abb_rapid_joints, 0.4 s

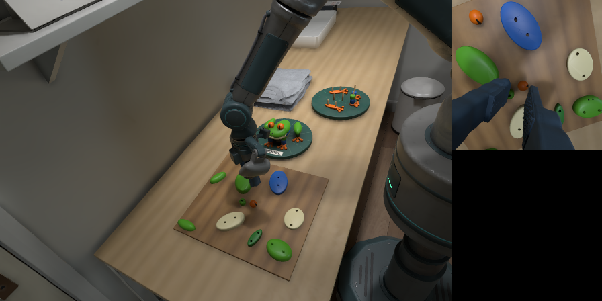R joints -16 41 105 5 36 -33, 536 158 112, -6 4 -100, -70 71 6, 24. Torso joints 268. Base. Camera 302 673 748, 38 -65 -66, -92 -35 -18
MoveAbsJ [-16.0,41.4,105.2,4.9,35.7,-32.7], vmax, fine, tool0;
g_MoveTo 23.6;
Set_torso [268.4];
Set_base [0.0,0.0,0.0];

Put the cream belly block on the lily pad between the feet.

MoveAbsJ [-23.8,49.9,92.8,5.2,38.7,-22.8], vmax, fine, tool0;
Set_base [0.0,-0.2,0.0];
